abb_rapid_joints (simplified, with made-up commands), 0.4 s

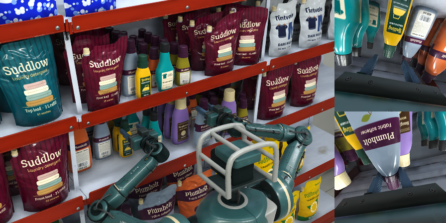R joints 124 64 -85 132 40 -75 74, 481 -228 1240, 100 0 0, 0 100 0, 42. L joints 82 23 -53 116 7 -94 56, 553 88 1200, 100 1 0, -1 100 1, 66. Torso joints 284. Base. Camera -830 854 2121, 73 -50 -47, -56 -83 0
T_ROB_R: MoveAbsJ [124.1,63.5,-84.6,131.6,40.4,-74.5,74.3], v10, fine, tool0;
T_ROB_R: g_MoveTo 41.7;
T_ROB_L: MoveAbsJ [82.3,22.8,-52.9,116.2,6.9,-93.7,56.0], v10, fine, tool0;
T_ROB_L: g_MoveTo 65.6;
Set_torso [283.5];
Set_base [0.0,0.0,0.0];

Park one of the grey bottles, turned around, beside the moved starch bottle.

T_ROB_R: MoveAbsJ [122.7,64.1,-85.1,133.4,38.2,-75.3,75.8], v30, fine, tool0;
T_ROB_R: g_MoveTo 31.9;
T_ROB_L: MoveAbsJ [81.9,21.5,-53.0,108.5,6.0,-86.6,55.3], v100, fine, tool0;
